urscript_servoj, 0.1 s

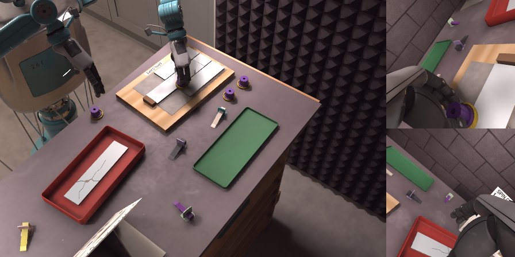R joints 129 18 -80 96 -98 98 -103, 509 -27 250, 0 0 -100, 100 0 0, 96, tips 15 -12 123, 21 106 124, 4 106 125. L joints 135 63 -123 109 87 -48 26, 551 288 67, 0 0 -100, -93 36 1, 21, tips 16 -28 124, 24 -65 125, 7 -64 125. Torso joints 224. Base. Camera 1367 -391 1130, -46 41 -79, 69 72 -3
servoj([2.2528, 0.3084, -1.3959, 1.6731, -1.7167, 1.7080, -1.8004]) # right
rq_move(0) # right
set_thumb([0.015, -0.012, 0.123]) # right
set_index([0.021, 0.106, 0.124]) # right
set_middle([0.004, 0.106, 0.125]) # right
servoj([2.3480, 1.1062, -2.1518, 1.9082, 1.5124, -0.8456, 0.4608]) # left
rq_move(198) # left
set_thumb([0.016, -0.028, 0.124]) # left
set_index([0.024, -0.065, 0.125]) # left
set_middle([0.007, -0.064, 0.125]) # left
set_torso([0.224])
set_base([0.000, 0.000, 0.0000])

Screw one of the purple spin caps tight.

servoj([2.1771, 1.1253, -1.9579, 1.7585, 1.8422, -0.8877, -0.1846]) # left
rq_move(238) # left
set_thumb([0.016, -0.043, 0.120]) # left
set_index([0.023, -0.058, 0.123]) # left
set_middle([0.007, -0.059, 0.123]) # left
set_base([0.000, 0.000, 0.0001])
